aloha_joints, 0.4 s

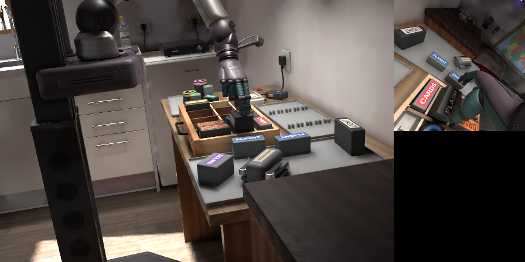R joints -26 47 -25 117 146 -33 -47, 423 -85 882, -1 0 -100, -10 -100 0, 84, tips 15 -3 125, 24 96 126, 6 96 125, -10 40 65, -22 39 58. Torso joints 749. Base. Camera 68 -1181 1195, 19 93 -31, 97 -23 -10
[-0.456, 0.817, -0.439, 2.035, 2.547, -0.579, -0.816, 0.87, 0.015, -0.003, 0.125, 0.024, 0.096, 0.126, 0.006, 0.096, 0.125, -0.010, 0.040, 0.065, -0.022, 0.039, 0.058, 0.749, 0.000, 0.000, 0.000]

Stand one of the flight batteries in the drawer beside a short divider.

[-0.250, 0.864, -0.494, 2.035, 2.463, -0.453, -0.851, 0.57, 0.015, 0.013, 0.125, 0.024, 0.079, 0.126, 0.006, 0.082, 0.126, -0.010, 0.040, 0.066, -0.021, 0.039, 0.059, 0.750, 0.000, 0.000, 0.000]
